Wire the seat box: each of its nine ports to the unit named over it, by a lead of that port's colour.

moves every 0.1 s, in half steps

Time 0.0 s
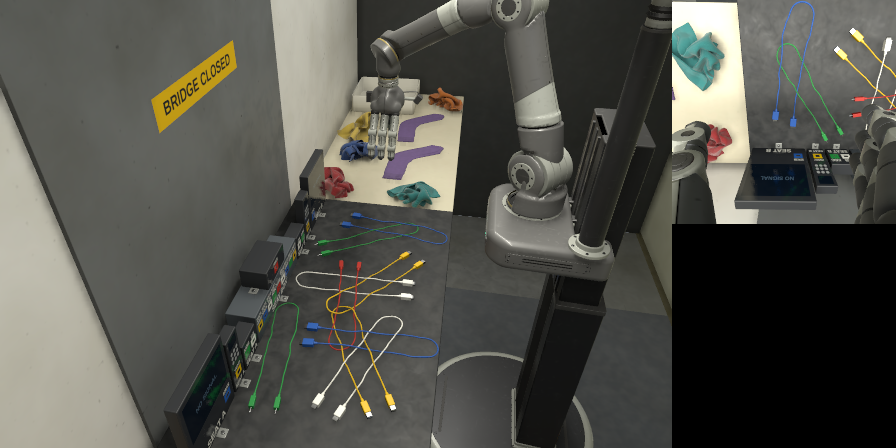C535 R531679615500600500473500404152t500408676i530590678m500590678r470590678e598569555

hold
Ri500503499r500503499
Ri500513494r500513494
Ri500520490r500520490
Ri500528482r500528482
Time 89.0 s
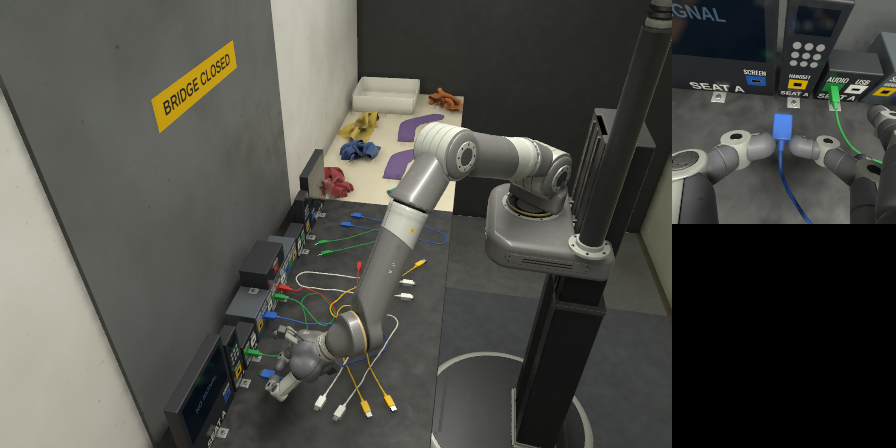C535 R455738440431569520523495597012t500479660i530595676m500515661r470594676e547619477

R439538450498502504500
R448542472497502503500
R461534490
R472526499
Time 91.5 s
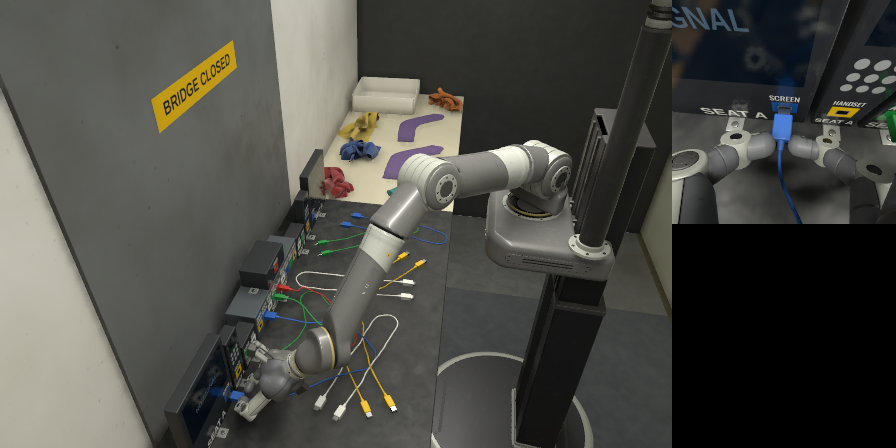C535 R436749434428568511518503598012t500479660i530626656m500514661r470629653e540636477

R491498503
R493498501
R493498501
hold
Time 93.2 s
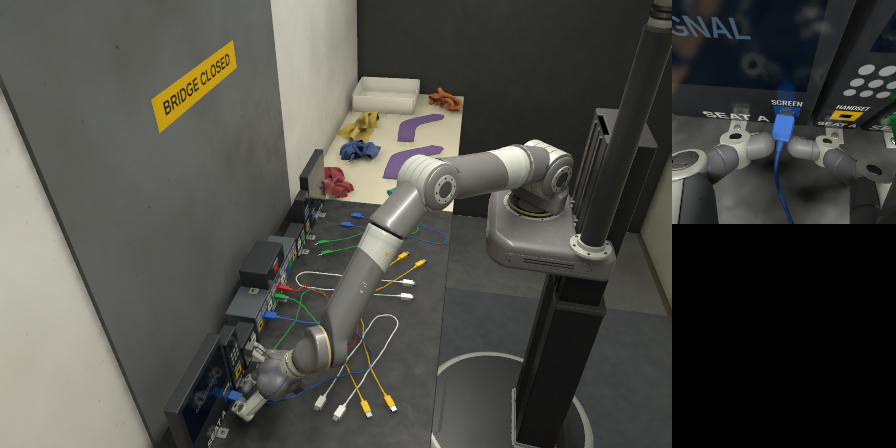C535 R435748433428569510518505598012t500479661i530626656m500514659r470630652e539637477

hold
R470498515
R469498513
R467498515
R466500516
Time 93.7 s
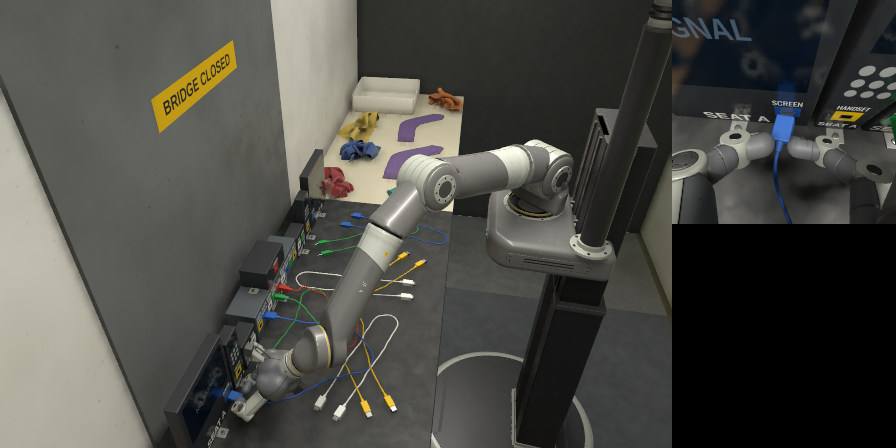C535 R435748433428569510518505598012t500478661i530626656m500514659r470630652e539637478

hold
hold
R464500517
Rt500524484
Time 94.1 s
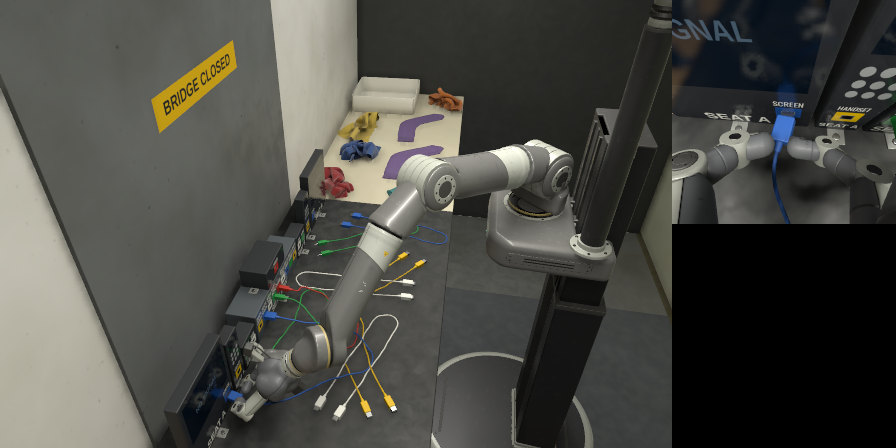C535 R435748433428569509518505598012t500478661i530626656m500513658r470630652e539637478

hold
R468502519m500467477
hold
hold
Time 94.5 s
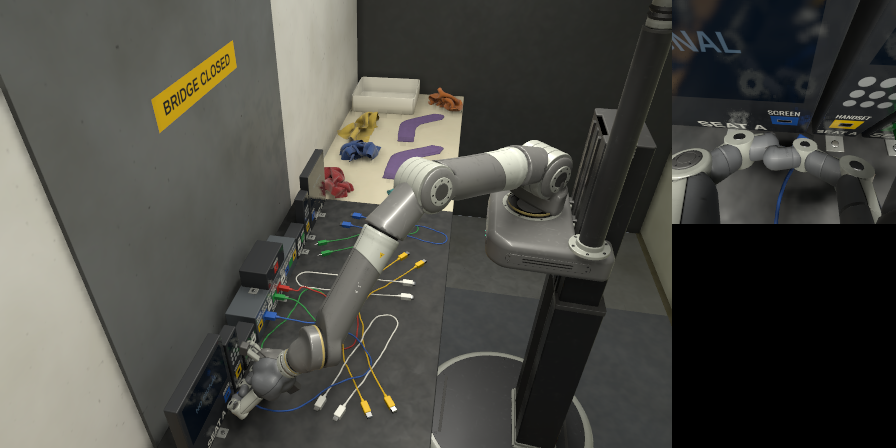C535 R432749434428568511520505598000t500484659i530628654m500490640r470630652e538639478

R488494508506494500500
Ri500498502
R490494504t500495500i500498502m500520520r500494505
R497494503t500486502i500497503m500537524r500493506
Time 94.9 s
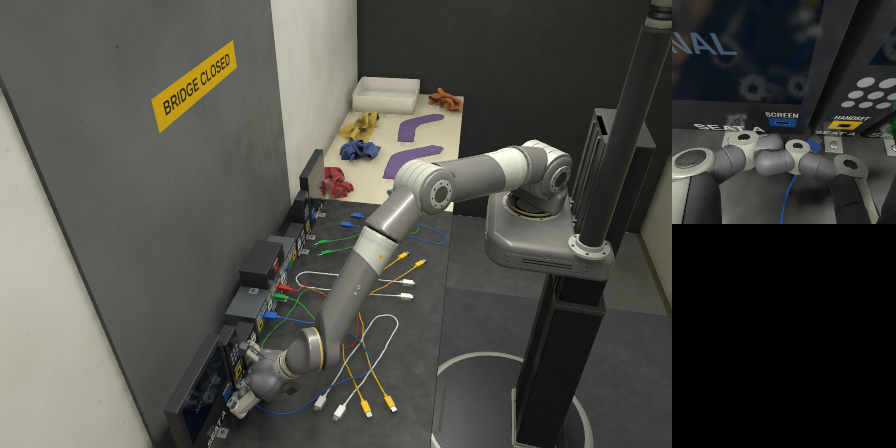C535 R432749434428568513522505598000t500487658i530627655m500487637r470629653e538640478

R501494501t500487500m500532522r500493506
R501494501i500497503m500531518r500495505
R500496500m500514505r500495505
R500496500i500499501
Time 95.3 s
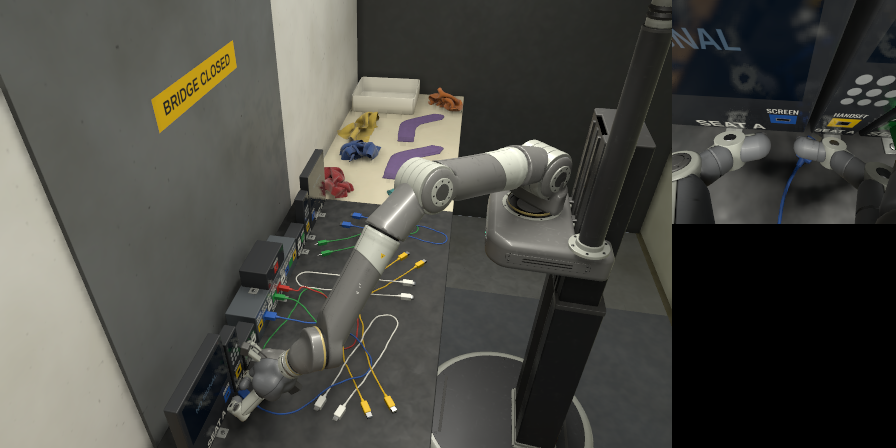C535 R433749434428568512520504598024t500474658i530625657m500522659r470625657e539638477

R501498501507496499500t500499500i500497502
R504502499513500496500i500497502
R507506496520504495500i500500499r500498502
R509506495523506495500i500503498r500499501
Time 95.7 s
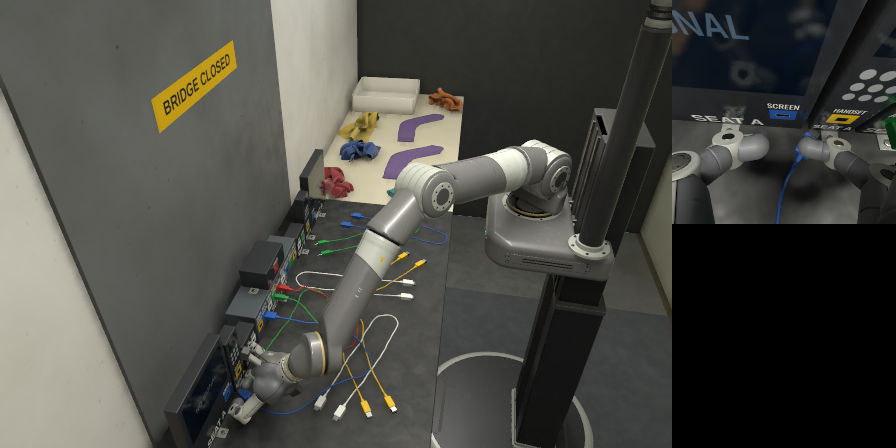C535 R434749434429568517521499598028t500473658i530621659m500524660r470622660e539642476

R509508495521506494500r500501499
Rr500502498
R504502502504500499500r500503497
Rr500505496
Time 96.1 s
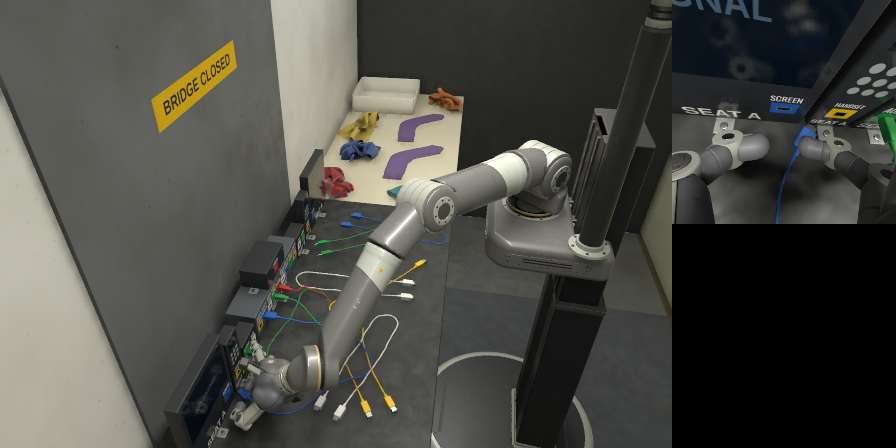C535 R435751434432568527524487596028t500473658i530625657m500524660r470620661e539648473

hold
R500500500500504500500r500505496
R501502504500514500500r500502498
R505504509499526501500
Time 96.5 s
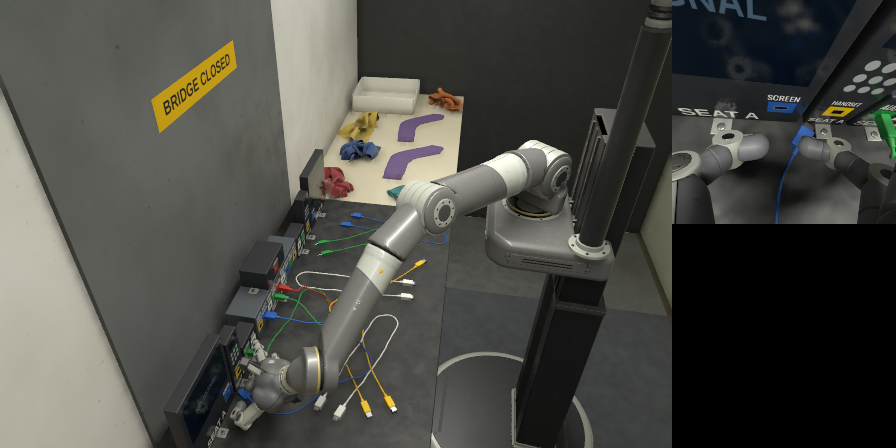C535 R435751434433568530529487595028t500473658i530625657m500524660r470625657e540650473

R508506512497536503500
R508506512499538501500r500502498
R504504510499530501500
R498502507500520503500r500503497
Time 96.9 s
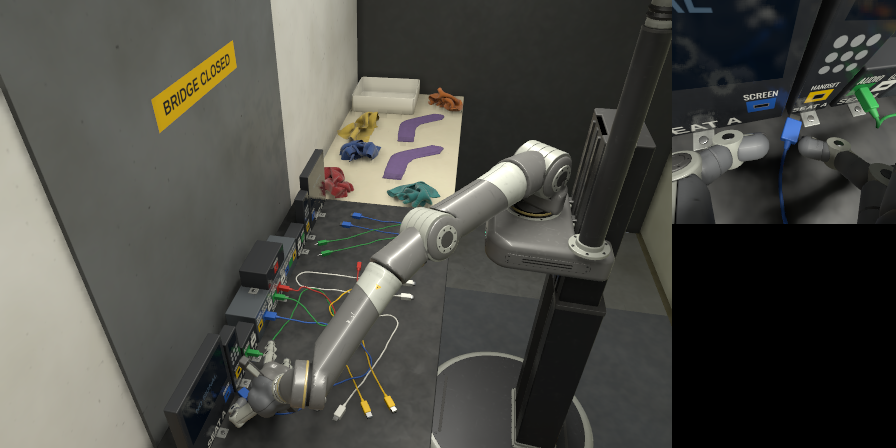C535 R437752437442568545552489584028t500473658i530625657m500524660r470622659e542665469

R498500507501516501500
R501502507500512500500
R501502504
R501498504500502503500
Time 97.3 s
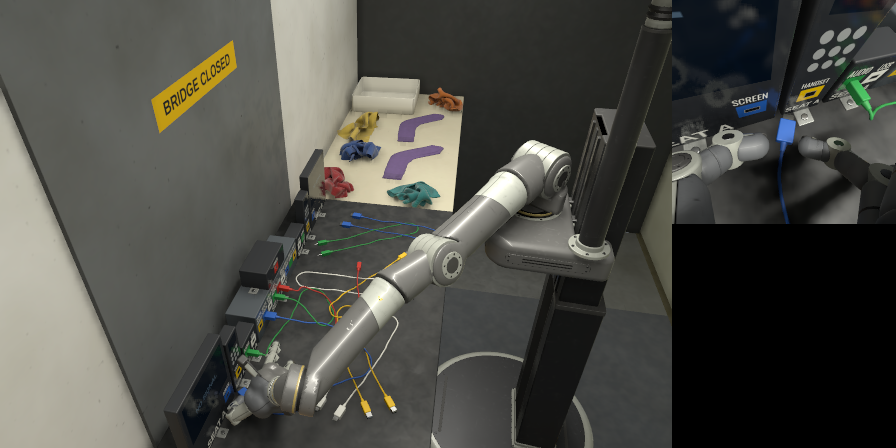C535 R437752438446568550559489580028t500473658i530625657m500524660r470622659e546679467

hold
hold
hold
hold
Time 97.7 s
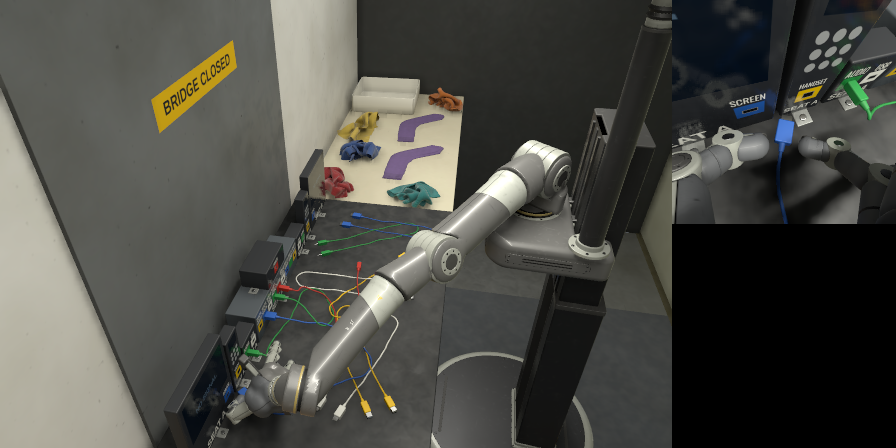C535 R437752438446567550560489579028t500473658i530625657m500524660r470622659e545677467

R497500500500496500500
R497502503499490499500
R497502508499488499500
R497502511500488500500
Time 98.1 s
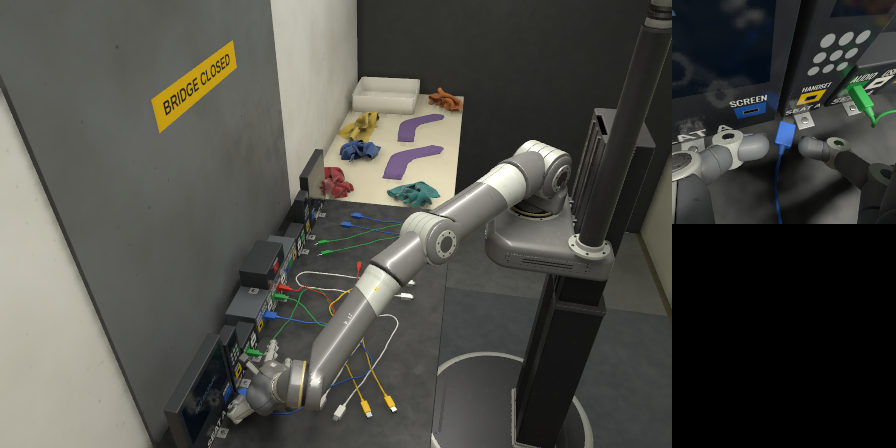C535 R436753439443568546554489583028t500473658i530625657m500524660r470622659e542667469

R498512507499486501500
R498518507497486500500
R500522506499492499500
R500520503
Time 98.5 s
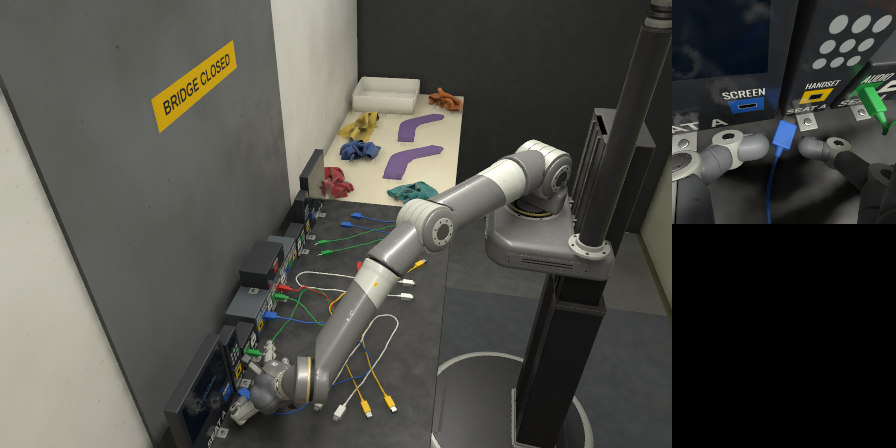C535 R436757441439568541548490587028t500473658i530625657m500524660r470622659e540660472

R501516499
R500506500r500502498
R504504504r500502498
R505504509r500503498
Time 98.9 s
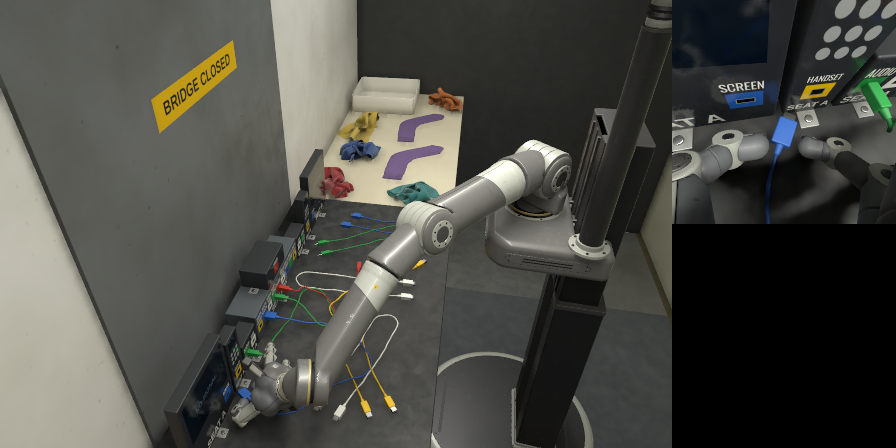C535 R436758441439568541548489587028t500473658i530625657m500524660r470622659e540661472

R505504511
R504504510r500503497
Rr500502497
hold
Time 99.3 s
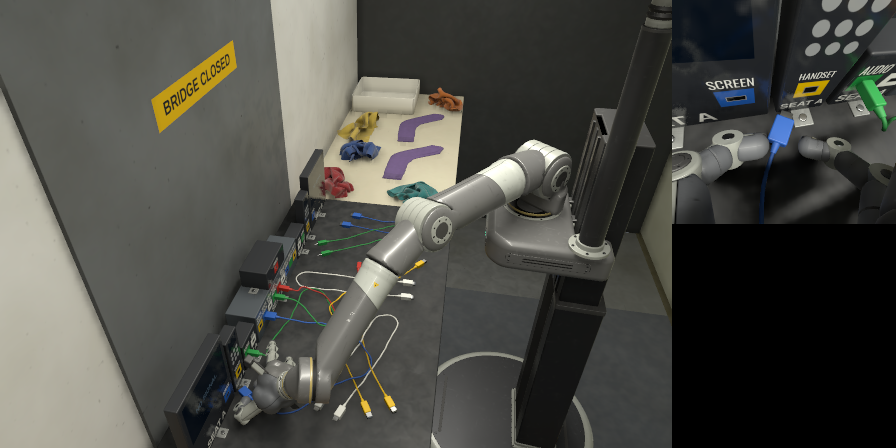C535 R437759442439568541548490587028t500473658i530625657m500524660r470625656e539659472

R500502500r500501499
Rr500503497
hold
Rr500501499
hold
R503500503
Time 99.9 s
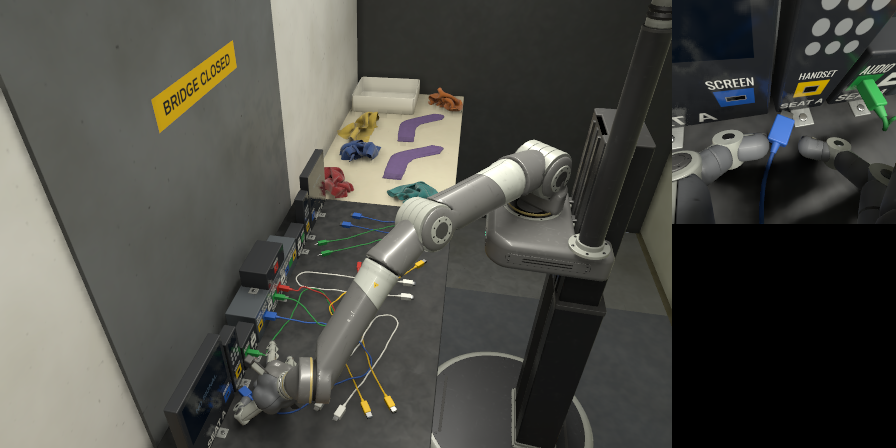C535 R437759442439568541548490587028t500473658i530625657m500524660r470627654e539659472

R506498503
R508498506r500500501
R508498506
Rr500497503
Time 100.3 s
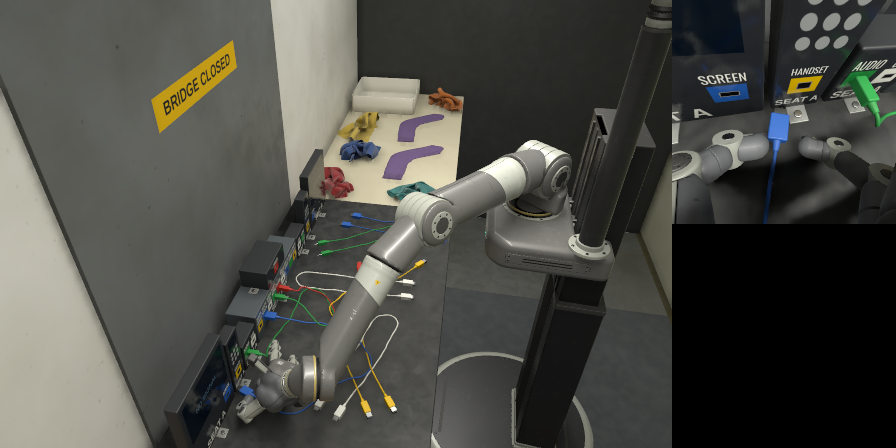C535 R439759443439568541548490587028t500473658i530625657m500524660r470628654e539656472

Rr500496504
Rr500497503
hold
Rt500505500m500495500
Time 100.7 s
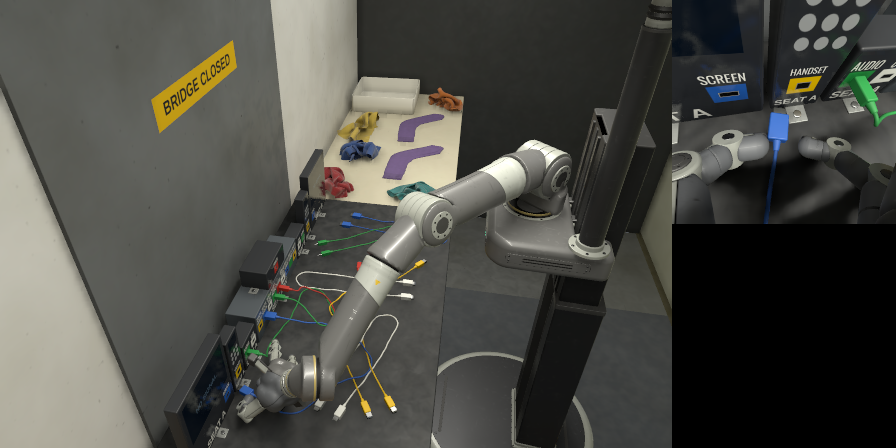C535 R439759443439568541548490587028t500473658i530625657m500524660r470626656e539656472

R496502496
R493502493m500495500r500499501
Rt500504500m500495500
Rm500495500
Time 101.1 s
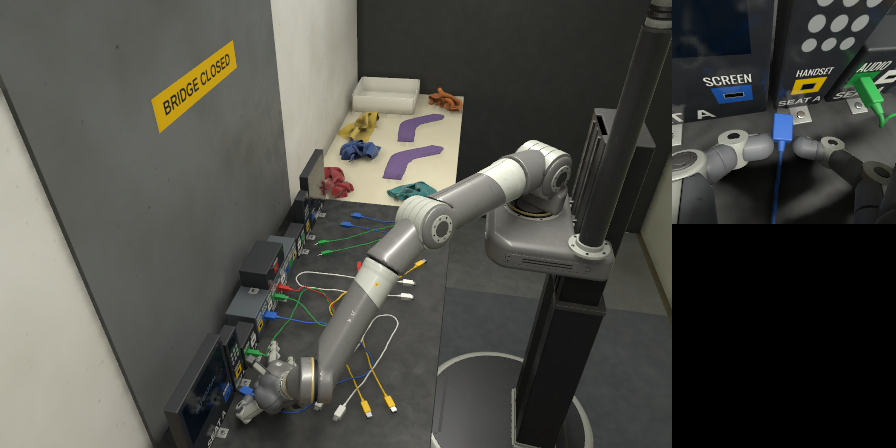C535 R438759443440568541548490587017t500478658i530625657m500518660r470626655e539658472

Rt500499500m500495500
R499500499t500498500m500499500
Rt500502498i500499501m500496497r500497502
Ri500498502r500496503
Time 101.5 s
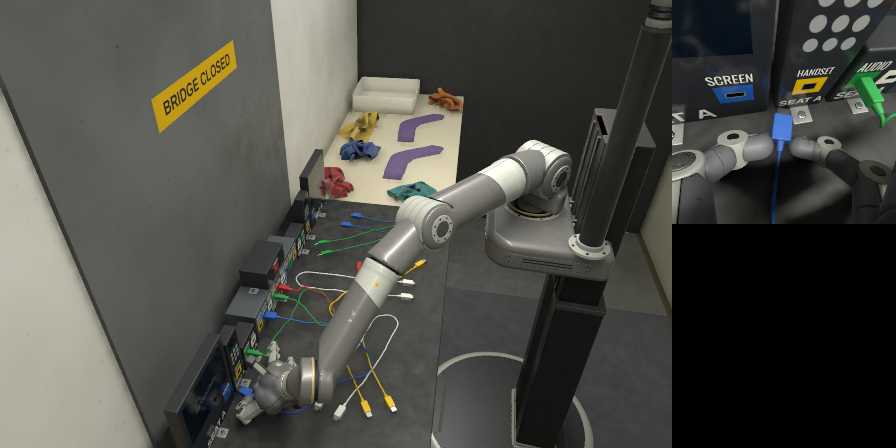C535 R438759442439568541548490587015t500478658i530624657m500515659r470626656e539658472

Rt500504498i500497502m500496498r500496504
Ri500497502m500495499r500494505
Rt500505498i500498502m500494498
Ri500496503r500493506
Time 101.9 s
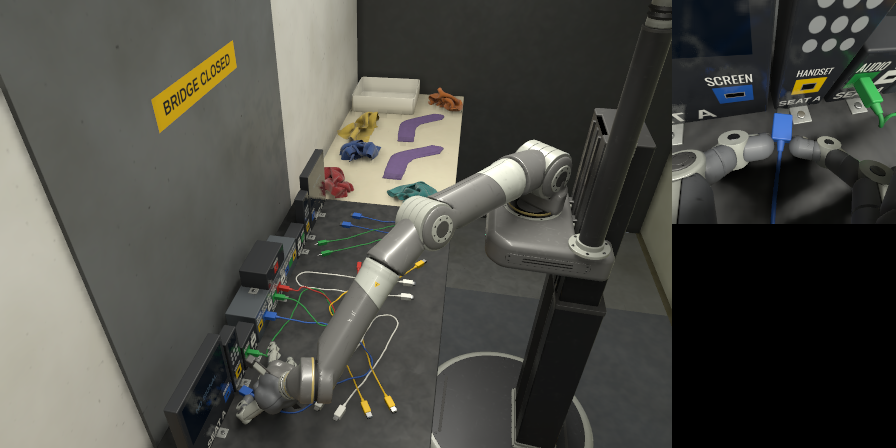C535 R438759442440568541548489587014t500478658i530621660m500515660r470624657e539658472

Rt500506498i500495504m500492497r500493506
Ri500498502m500491496
Rt500507497r500492506
Rt500508496i500505496m500489495
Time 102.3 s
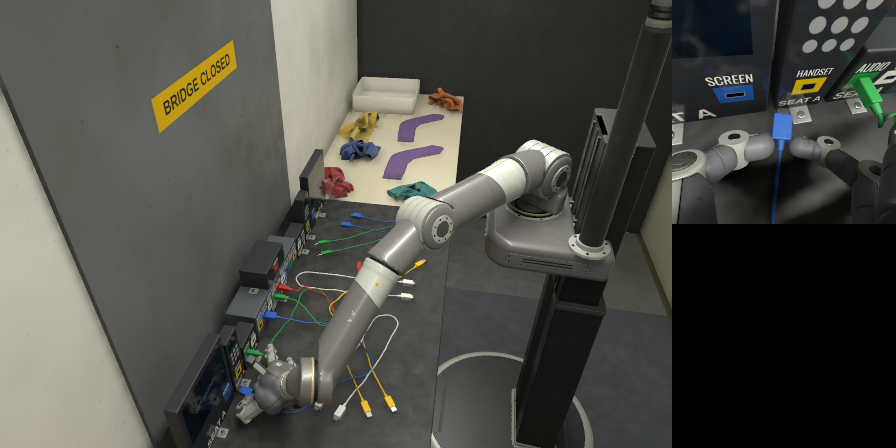C535 R438758442440568542548489587014t500478658i530617664m500515660r470622659e539658472

hold
Rt500509496m500488494
hold
Rt500510495i500502499m500486493
hold
R500502500i500501499m500485491
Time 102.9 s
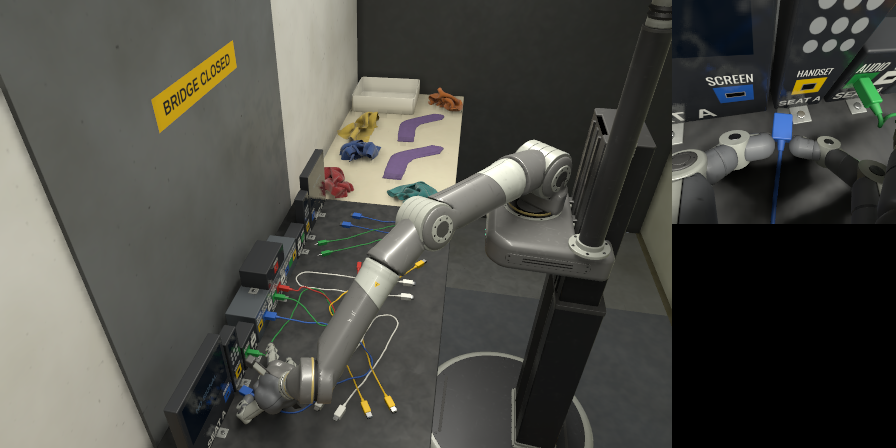C535 R438758442440568542547489587013t500479659i530617664m500515660r470621659e539658472

R504498499t500511494i500499501m500484491
R509494495497498503500t500512494i500497502m500483491
R514488489496494501500t500512493m500482490r500494505
R517480483496492501500t500513493i500499500m500481489r500495504
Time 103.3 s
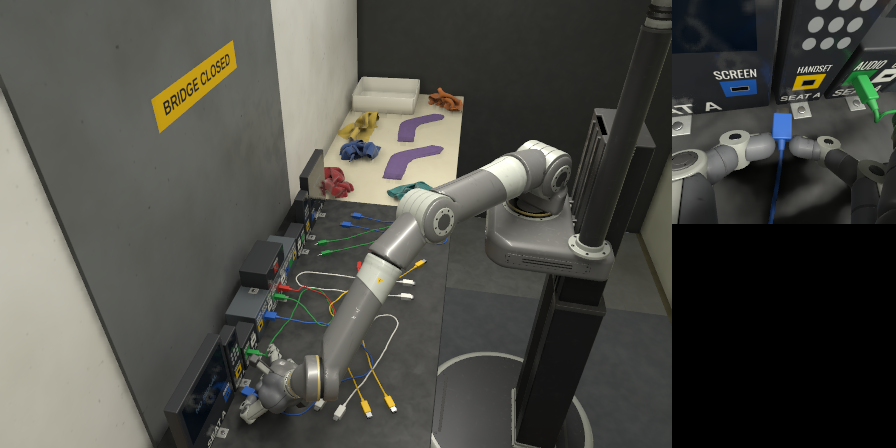C535 R441757441438569539545490589013t500479659i530614666m500515661r470616663e540654472

R516472479496486504500i500497502r500495504e511442495
R513470473494480503500i500495503m500480488r500493505e511440495
R509472472494480503500t500514492i500492505m500479487r500492505
R502476476496480501500t500513492i500492505m500480488r500492505
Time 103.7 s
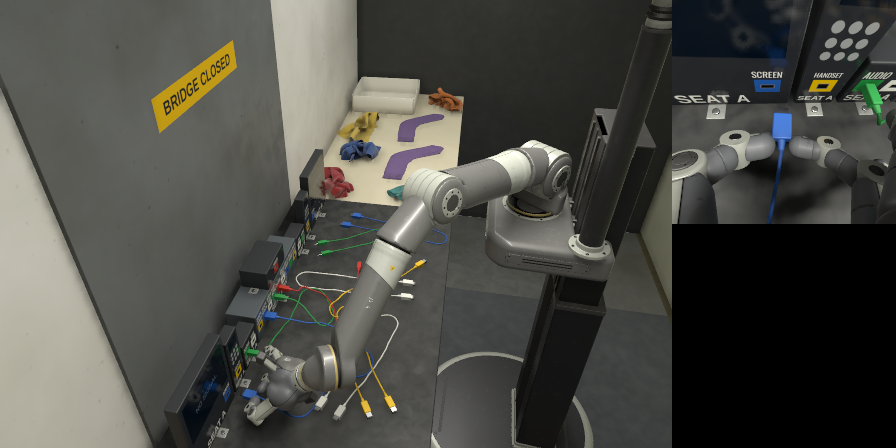C535 R443751435432568528533494594013t500479659i530610668m500515661r470610668e542641471

R496484482497484500500i500492505r500492505
R493490490497490500500i500492505r500492505
R492496497499496501500i500492504r500492504
hold
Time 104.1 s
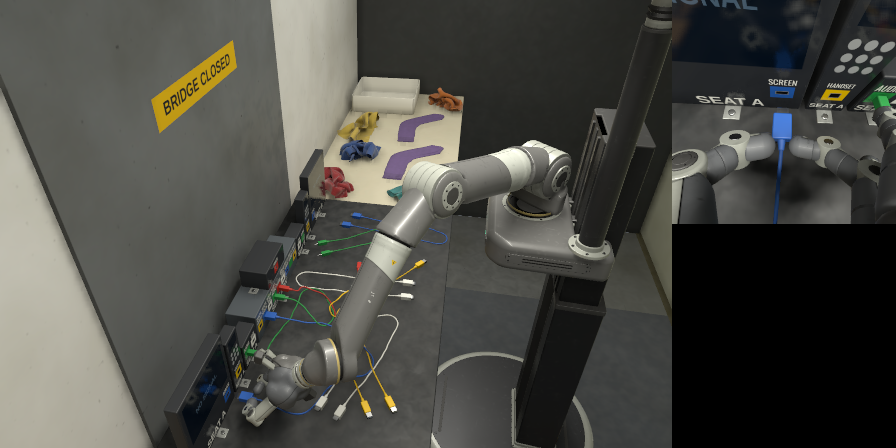C535 R442749432430568521525496597013t500479659i530600674m500515661r470600674e542638473

Ri500496502r500495502
Ri500497501r500497501
hold
R499500501
Ri500511495r500510495
Ri500521487r500521488
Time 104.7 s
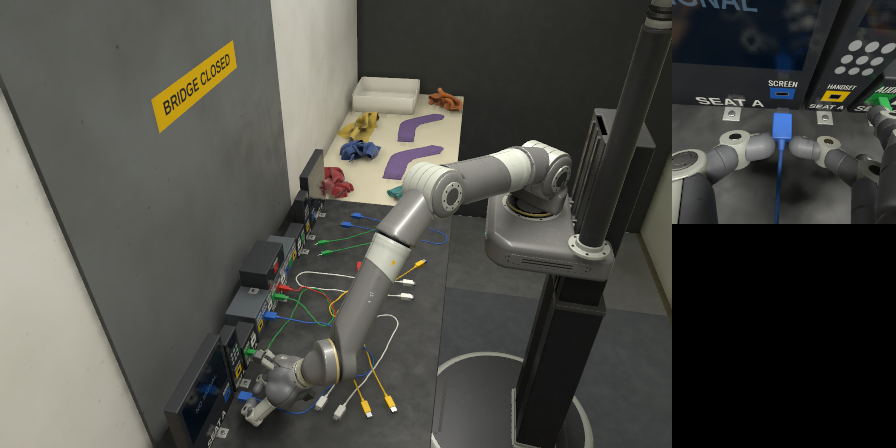C535 R441749432430568521526496597013t500479659i530597675m500515661r470597675e542638473

Ri500522486r500522486
Ri500521485r500520486
Ri500513490r500514489
Ri500508493
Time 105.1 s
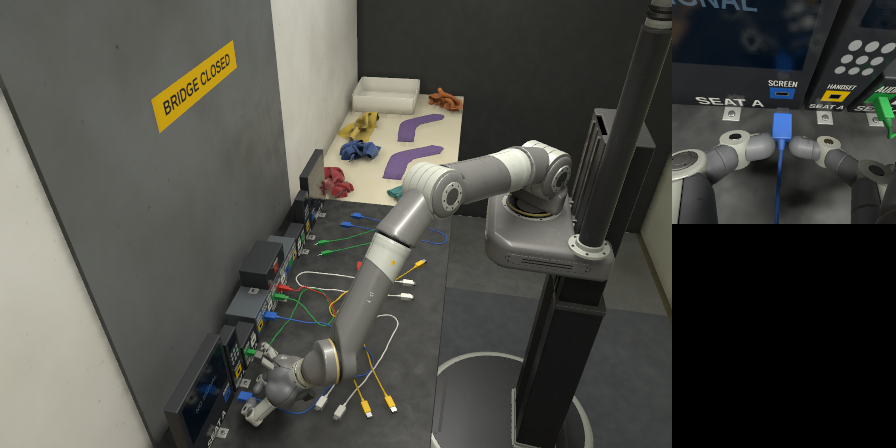C535 R441749432430568521526496597013t500479659i530624658m500515661r470622659e542638473

hold
hold
hold
hold
R491500503499496501500
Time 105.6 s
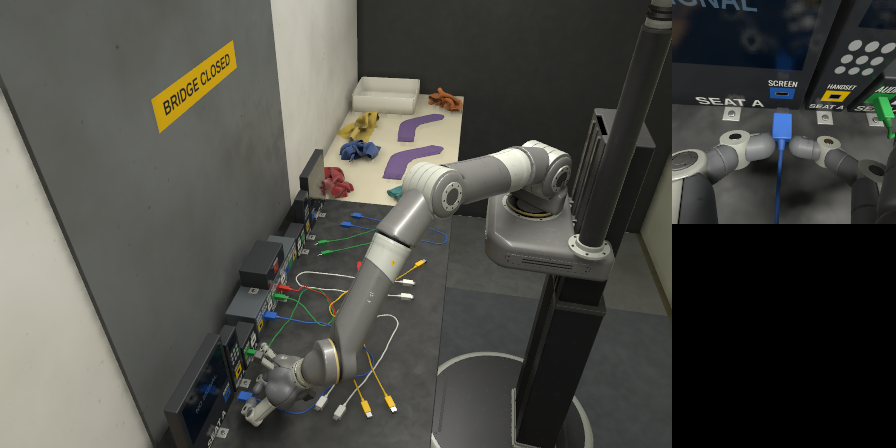C535 R441749432430568521526496597013t500479659i530621660m500515661r470626656e542638473

R480502505
R479500506497498500500
R482500504
R486498502
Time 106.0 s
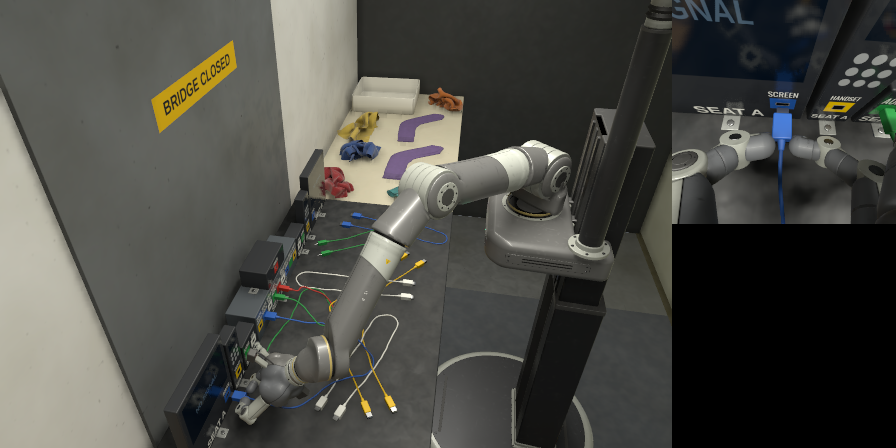C535 R437749433429568519524497597013t500479659i530621660m500515661r470626656e540640474

R490500504
R491498503
hold
hold
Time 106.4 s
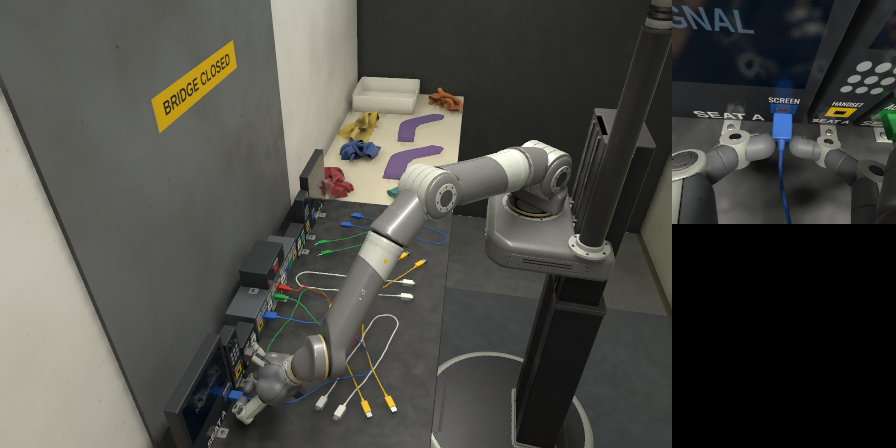C535 R436749433429568519524498597013t500479659i530621660m500515660r470626656e540641475

hold
R491500503
R487498504
R484498507
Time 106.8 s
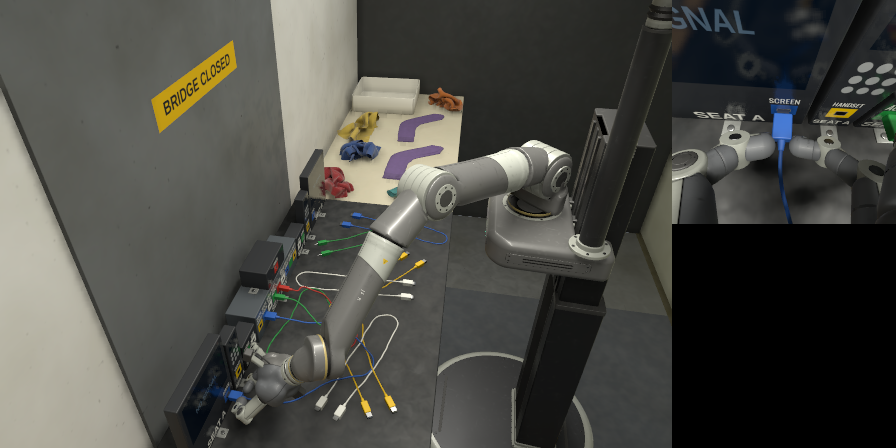C535 R435749433429568519524498597013t500479659i530621660m500515660r470626656e540641475

R480500508
R477502511
R474502511
R474502511i500506495
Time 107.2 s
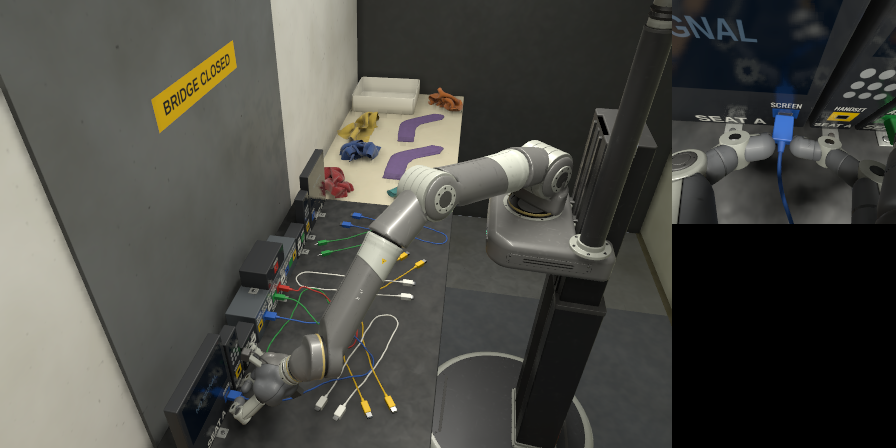C535 R434748433429568518523498597014t500479658i530621660m500516660r470626656e539642475

R474502513
hold
Ri500503497
R491498503
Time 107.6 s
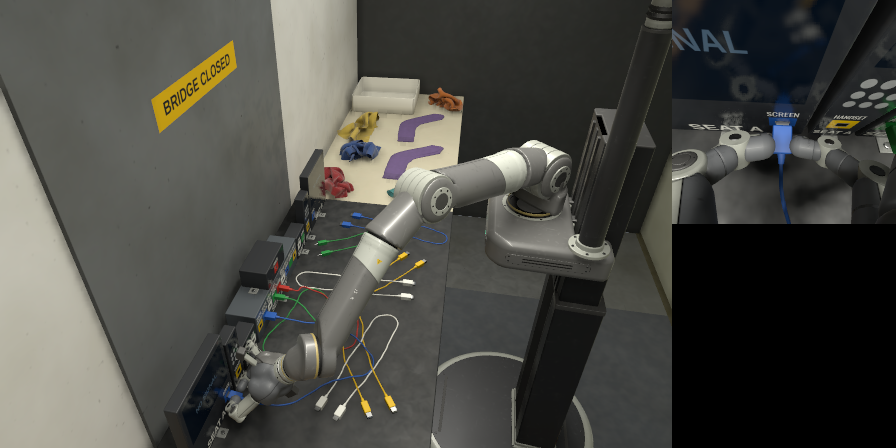C535 R432749434430568519525498597013t500479658i530625657m500516660r470627654e538643476

hold
hold
R496498504t500493501i500502498m500510500r500497503
R497498503t500491500m500512499r500496504
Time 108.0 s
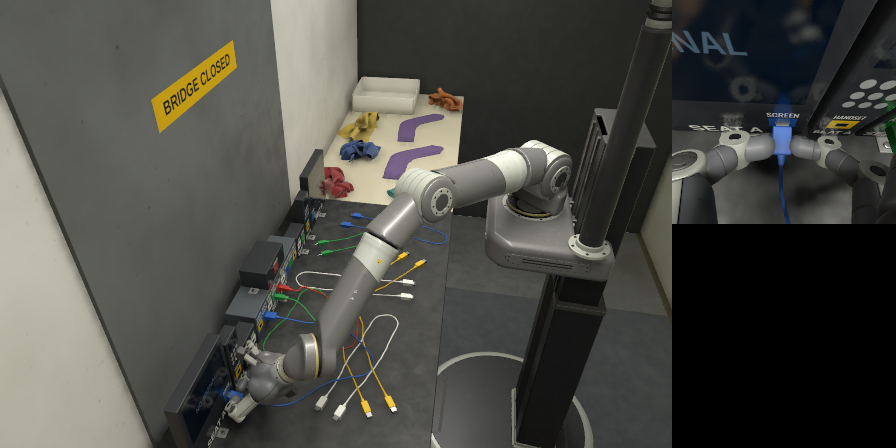C535 R432749434430568519525498597013t500479658i530624658m500516660r470627654e538644476

R499498501t500490500m500514499
R501498501t500495500m500507501r500496504
Rt500499500m500500501r500496504
R500500500503496500500t500502500r500496504
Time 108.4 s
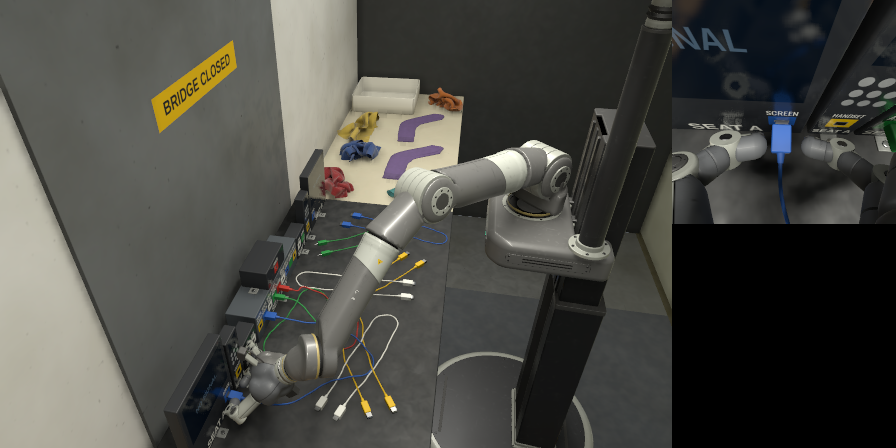C535 R432749434429568520525498597032t500471658i530623658m500527660r470625656e539643476

R506502497504496499500
R510502496506498497500t500501500r500496503
R513506496507498499500r500498501
R513510496507498499500r500501499
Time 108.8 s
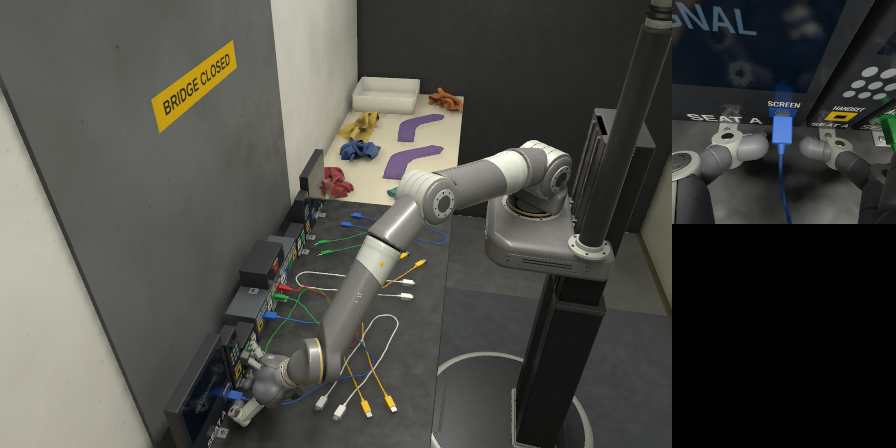C535 R435750434430568522524493597029t500473658i530623658m500525660r470618663e539644475

R509508497r500503497
hold
Rr500505496
hold
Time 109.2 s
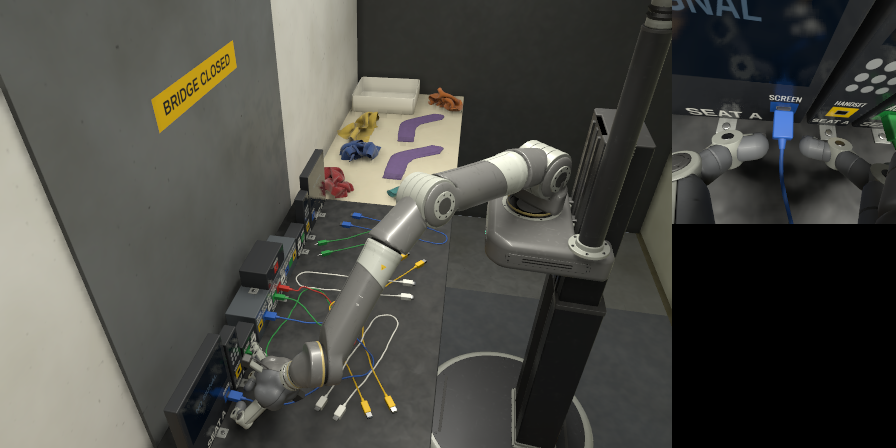C535 R435751433430568523524492597029t500473658i530623658m500525660r470618663e540645474

R500500500t500504500i500501499m500496500r500506494
R499504501t500505500m500495500
R497506503m500495500
R499504501t500504500i500502498m500495500
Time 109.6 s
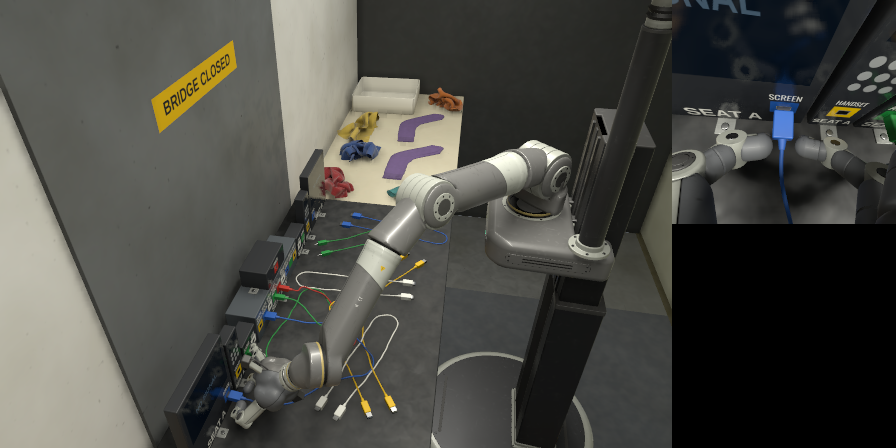C535 R435752434430568523524492597021t500477658i530622659m500521660r470619662e539646474

Rm500495500
Rt500503500m500495500
Rt500503500m500495500
Rt500504500m500495500
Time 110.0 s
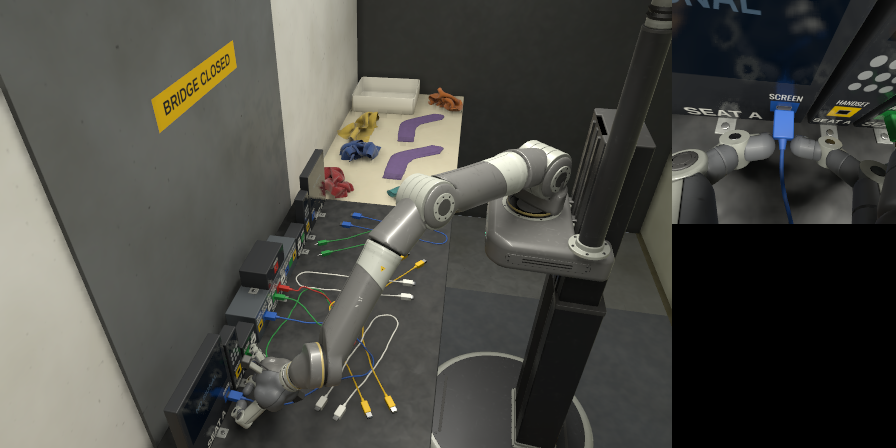C535 R435752434430568523524492597014t500479659i530622660m500516661r470619662e539646474

Rt500506496i500501499m500488493r500504497
Rt500514491i500498502m500476484r500501500
R499500501t500521485i500494505m500467474r500496503
Rt500518488i500491507m500470478r500491507
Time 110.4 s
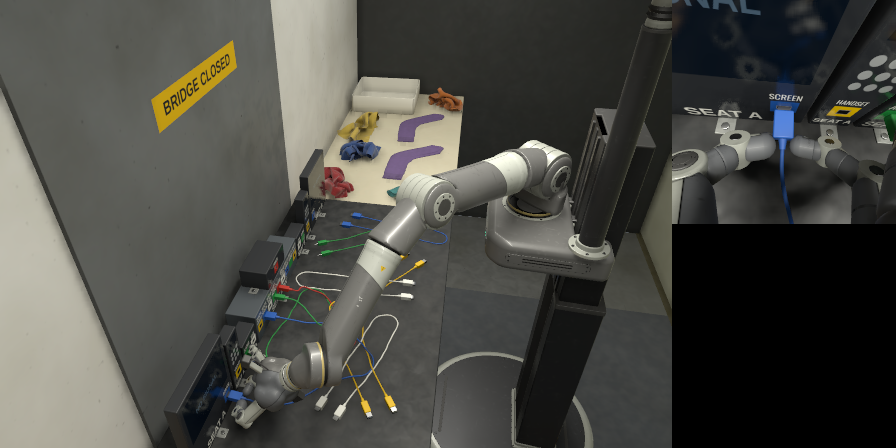C535 R435752434430568523524492597013t500480658i530618663m500516661r470617664e539646474

Rt500520486i500491506m500467475r500491507
Rt500522484i500494504m500464471r500495503
Rt500523483i500498502r500498501
Rt500525483i500501499m500462469r500499501
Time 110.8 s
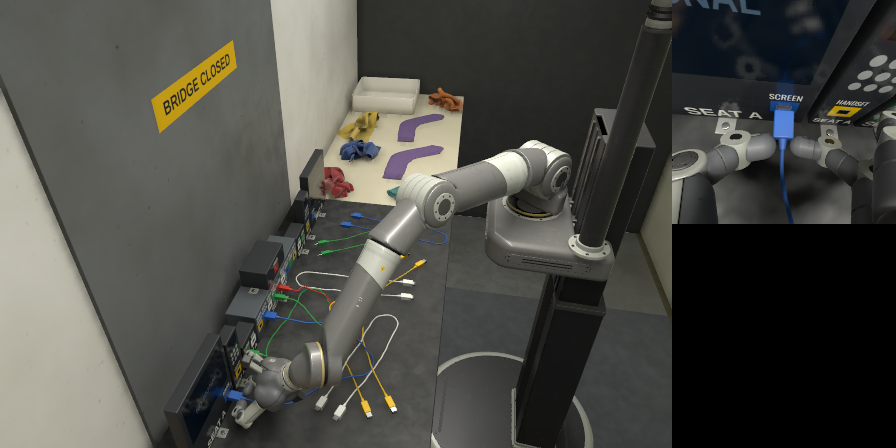C535 R435752433430568522524492597013t500480658i530607671m500516661r470609670e539646474

Rr500495503
Ri500509493r500508494
Ri500517487r500515488
Ri500517486r500517487
